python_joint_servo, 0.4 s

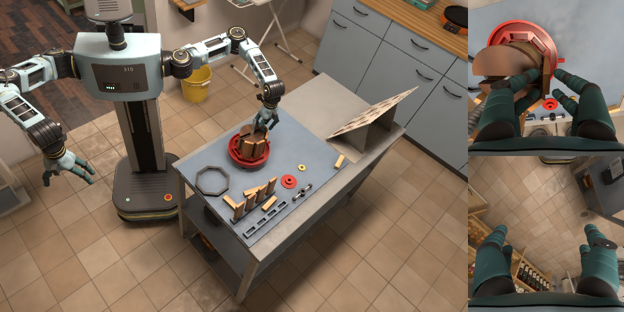R joints 115 23 -102 66 -68 97 132, 554 -133 341, 0 0 -100, 0 100 0, 112, tips 19 -66 131, 19 66 131, -19 66 131, -19 -66 131. L joints 80 124 -86 107 -86 84 95, 222 598 184, 0 0 -100, -39 92 0, 21, tips 19 19 131, 19 -18 131, -19 -18 131, -19 18 131. Torso joints 723. Base. Camera 1187 241 1285, -58 14 -80, 12 99 9
right.servo_j([2.002, 0.400, -1.787, 1.158, -1.193, 1.691, 2.310])
right.gripper.move(0.112)
right.move_thumb(0.019, -0.066, 0.131)
right.move_index(0.019, 0.066, 0.131)
right.move_middle(-0.019, 0.066, 0.131)
right.move_ring(-0.019, -0.066, 0.131)
left.servo_j([1.398, 2.171, -1.507, 1.861, -1.498, 1.468, 1.666])
left.gripper.move(0.021)
left.move_thumb(0.019, 0.019, 0.131)
left.move_index(0.019, -0.018, 0.131)
left.move_middle(-0.019, -0.018, 0.131)
left.move_ring(-0.019, 0.018, 0.131)
torso.move(0.723)
base.move(0.000, 0.000, 0.000)

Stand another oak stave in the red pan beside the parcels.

left.servo_j([1.398, 2.174, -1.490, 1.860, -1.492, 1.485, 1.659])
left.gripper.move(0.026)
left.move_thumb(0.019, 0.021, 0.131)
left.move_index(0.019, -0.022, 0.130)
left.move_middle(-0.019, -0.022, 0.131)
left.move_ring(-0.019, 0.022, 0.131)
